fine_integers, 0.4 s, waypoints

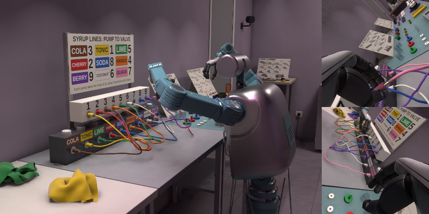R 426 -372 288, 8 17 -98, 58 79 19, 25, tips 15 27 124, 24 67 126, 7 67 125. L 537 127 228, 20 -27 -94, -37 87 -33, 10, tips 14 -34 123, 25 -58 125, 7 -59 125. Base. Camera -335 1840 520, 44 -88 -18, -89 -45 0
42611,-37180,28788,9557,29533,2962,2471,1547,2719,12434,2410,6693,12553,664,6686,12512,53742,12731,22754,-6109,28977,-4720,954,1444,-3378,12350,2489,-5770,12537,749,-5893,12539,0,0,0

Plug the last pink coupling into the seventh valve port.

42635,-37147,28806,9556,29536,2969,2464,1535,2731,12433,2410,6699,12551,661,6683,12508,60791,12993,21698,-771,29962,-6465,0,1976,-5886,11330,2100,-4436,12014,572,-4641,11892,-2,2,0
